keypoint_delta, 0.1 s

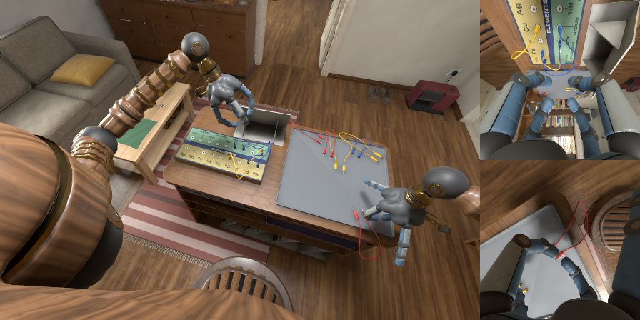R 505 731 230, 0 100 0, -100 0 0, 15, tips 0 -17 163, 146 0 157, 0 17 163, -146 0 158. L 4 560 570, 49 86 -15, -36 36 86, 51, tips 0 35 179, 35 0 179, 0 -35 179, -35 0 179. Base. Camera 811, 0 83 55, 100 0 0

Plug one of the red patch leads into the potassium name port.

R499505500504500500495500500t500500500i500500500m500500500r499500500 Li500500500m500500500r500500500 B500500500
